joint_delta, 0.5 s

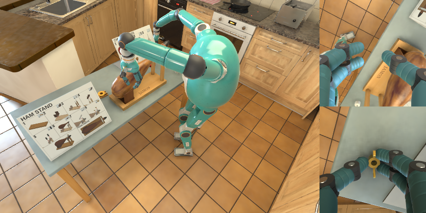R joints 76 82 -123 53 -37 52 69, 382 -662 798, 1 4 -100, 25 97 5, 9, tips 0 -14 146, 12 11 147, -12 13 147. L joints 135 78 -115 87 -57 92 11, 457 333 1169, -2 -1 -100, 96 -29 -2, 24, tips 0 21 146, 12 -20 146, -12 -20 146. Torso joints 483. Base. Camera 309 1025 1788, 0 -66 -75, -100 -5 5

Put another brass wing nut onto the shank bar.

R498499501499502500499491t500510496i500493497m500492497 L500500500500500500500499t500500500i500500500m500500500 B500500500
